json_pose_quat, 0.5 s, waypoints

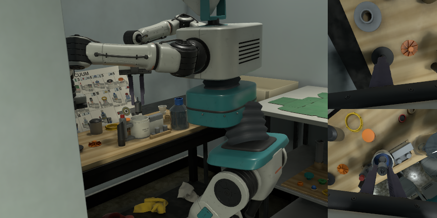R 391 74 170, 0 0 -100, -79 -61 0, 28. L 503 335 70, 1 0 -100, -38 -93 0, 0. Base. Camera -576 1148 512, 59 -76 -25, -80 -60 -6
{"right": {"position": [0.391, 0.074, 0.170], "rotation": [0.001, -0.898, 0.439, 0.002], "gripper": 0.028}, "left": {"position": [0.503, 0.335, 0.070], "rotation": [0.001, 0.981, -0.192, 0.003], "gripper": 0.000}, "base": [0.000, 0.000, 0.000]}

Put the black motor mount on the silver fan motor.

{"right": {"position": [0.390, 0.072, 0.108], "rotation": [0.000, -0.900, 0.437, 0.000], "gripper": 0.018}, "left": {"position": [0.503, 0.335, 0.071], "rotation": [0.000, 0.981, -0.193, 0.002], "gripper": 0.040}}
